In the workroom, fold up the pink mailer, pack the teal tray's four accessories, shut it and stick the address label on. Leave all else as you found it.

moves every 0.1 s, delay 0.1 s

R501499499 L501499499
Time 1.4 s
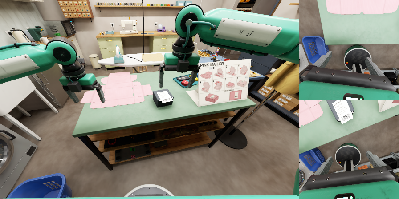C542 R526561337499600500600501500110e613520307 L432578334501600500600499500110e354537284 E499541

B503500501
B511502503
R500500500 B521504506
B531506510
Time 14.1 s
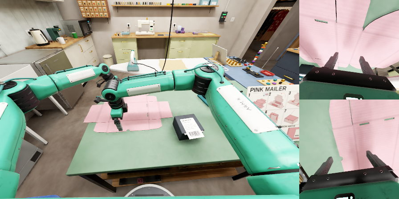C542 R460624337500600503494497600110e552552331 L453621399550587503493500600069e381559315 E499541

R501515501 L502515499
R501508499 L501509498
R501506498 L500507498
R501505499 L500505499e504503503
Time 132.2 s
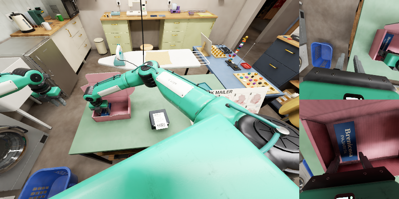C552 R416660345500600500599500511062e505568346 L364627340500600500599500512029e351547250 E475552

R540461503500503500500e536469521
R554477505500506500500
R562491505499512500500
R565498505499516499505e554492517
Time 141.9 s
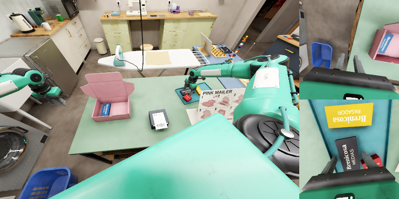C552 R586671403500600500529500404078e620562334 L363627340500600500599500512029e350547250 E475552

R500499499500500500460
R500499499500500500460
R500498498500500500490
R500493499500500500490
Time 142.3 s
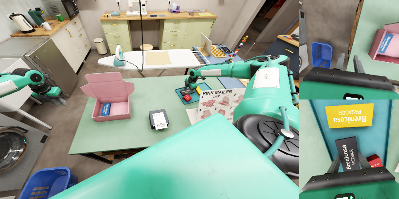C552 R586671403500600500529500404056e621562334 L363627340500600500599500512029e350547250 E475552

R500486499500500500490
R500475498
R499468498
R500477499
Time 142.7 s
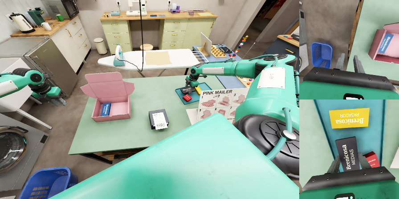C552 R586660403500600500529500404056e624559331 L363627340500600500599500512029e350547250 E475552

R499491499
hold
hold
R490477500
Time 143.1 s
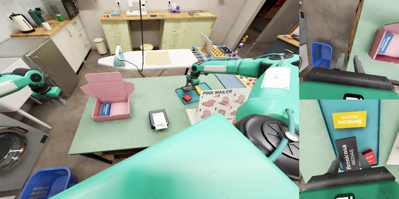C552 R586659403500600500529500404056e624559330 L363627340500600500599500512029e350547250 E475552

R478456501e500488502
R466454499e493486506
R456464496500498500500e488488511
R450477492500491500500e484494515
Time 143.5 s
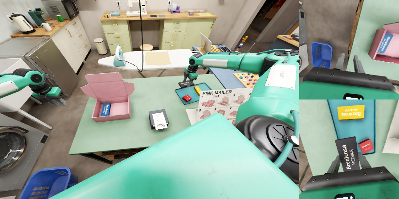C552 R572643403500600500530500405056e623554332 L363628340500600500599500512029e350547250 E475552

R447487487500484500500e481496517
R447494479500482500500e481495516
R449496474500482500500e480496516
R452497469500481500500e482497514
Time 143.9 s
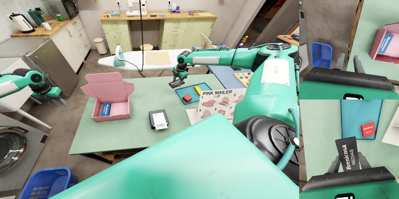C552 R549639395500600500553500415056e616552338 L363627340500600500599500512029e350547250 E475552

R454498465500481501500e484498512
R455499463500481501500e482499513
R456499463500482500500e478499515
R456499464500482500500e472497517
